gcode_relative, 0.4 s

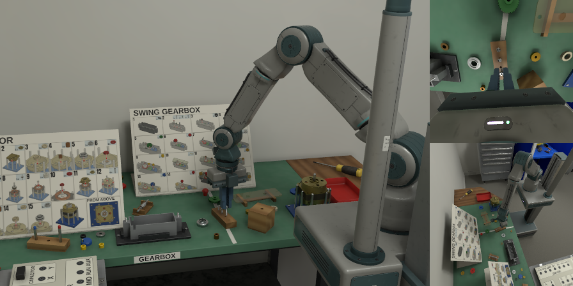R 443 330 62, 0 -1 -100, 22 -98 1, 8. Base. Camera -1018 715 846, 91 -21 -36, -22 -97 2

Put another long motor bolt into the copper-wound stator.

G91 G1 X10.7 Y-78.6 Z42.0 A0.4 B0.0 C10.3 S0.0
